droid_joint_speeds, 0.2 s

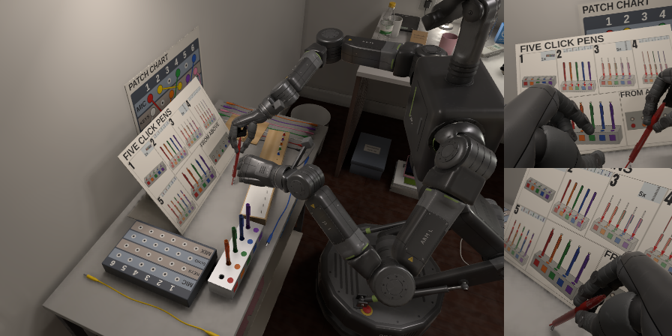R joints 92 27 -95 94 42 -44 93, 603 27 897, 13 48 -87, 98 5 18, 0, tips 14 39 124, 25 55 126, 6 53 125, -10 42 58, -22 42 53. L joints 35 40 -21 117 44 -53 45, 554 156 942, 33 -57 -75, -92 -1 -40, 11, tips 15 -28 124, 16 -65 126, 7 -43 74, -10 -40 66, -22 -39 59. Torso joints 228. Base. Camera 441 916 1695, 10 -71 -70, -99 -14 0

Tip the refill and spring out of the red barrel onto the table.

[0.00, 0.00, 0.00, 0.00, 0.00, 0.00, 0.00, 1.00, 0.000, 0.000, 0.000, 0.000, 0.000, 0.000, 0.000, 0.000, 0.000, 0.000, 0.000, 0.000, 0.000, 0.000, 0.000, 0.00, 0.00, 0.00, 0.00, 0.00, 0.00, 0.00, 0.89, 0.000, 0.000, 0.000, 0.000, 0.000, 0.000, 0.000, 0.000, 0.000, 0.000, 0.000, 0.000, 0.000, 0.000, 0.000, 0.000, 0.000, 0.000, 0.00]
